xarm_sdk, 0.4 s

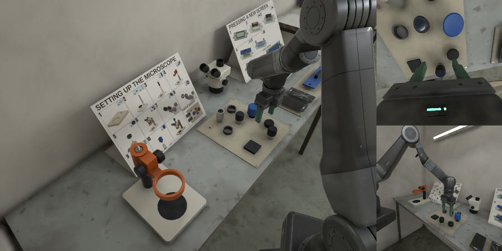R 287 -497 873, 0 1 -100, -54 -84 -1, 66. Base. Camera 313 274 1564, 25 -65 -72, -94 -33 -3
arm.set_servo_cartesian([287.2, -496.9, 873.4, -179.5, 0.0, -32.6])
arm.set_gripper_position(509)
base.move(0.0, 0.0, 0.0)

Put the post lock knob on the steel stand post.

arm.set_servo_cartesian([260.9, -533.6, 847.6, -180.1, -0.1, -33.5])
base.move(-0.1, 0.0, 0.0)
